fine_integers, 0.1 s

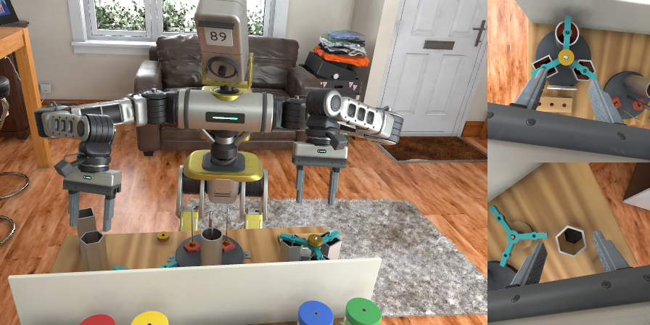R 514 -284 139, 32 -6 -94, -18 -98 0, 66. L 496 210 217, 34 -1 -94, -3 -100 1, 60. Base. Camera 1234 11 675, -89 4 -45, 2 100 6
51406,-28416,13940,30540,-2803,5188,6629,49588,20966,21736,30845,-380,5426,5951,0,0,0

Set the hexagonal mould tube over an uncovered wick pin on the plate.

51405,-28416,13240,30545,-2780,5199,6629,49586,20970,21732,30845,-379,5425,5951,-4,-1,0
